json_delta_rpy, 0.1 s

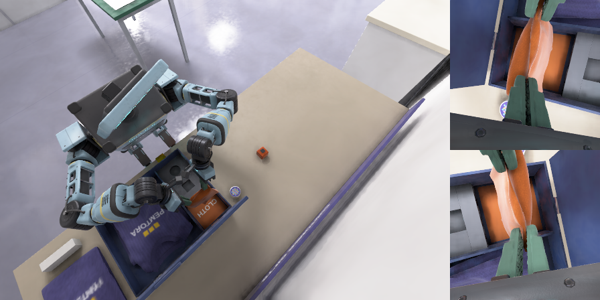R 594 -42 1018, 29 35 -89, 95 0 30, 7. L 591 49 1018, 29 -32 -90, -95 -1 -30, 2. Base. Camera 871 -13 1850, -37 25 -89, 66 75 -6

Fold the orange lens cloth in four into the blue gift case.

{"right": {"position": {"x": 7.9, "y": -0.8, "z": -4.4}, "rotation": {"roll": 0.0, "pitch": -1.6, "yaw": 0.0}, "grip": 0.04}, "left": {"position": {"x": 7.2, "y": -1.6, "z": -3.6}, "rotation": {"roll": 0.0, "pitch": -1.4, "yaw": 0.0}, "grip": 0.00}}
